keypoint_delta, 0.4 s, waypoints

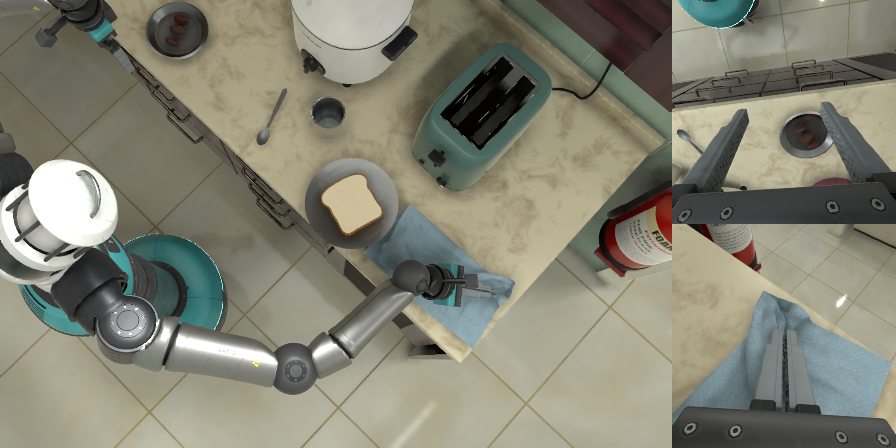R 317 1369 137, 75 66 -4, -12 7 -99, 3. L -427 1199 587, 0 100 0, -69 0 72, 80. Camera 2188, 1 98 20, 100 -1 0

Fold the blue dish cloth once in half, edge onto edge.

R493466477499501496500500505 L500500500
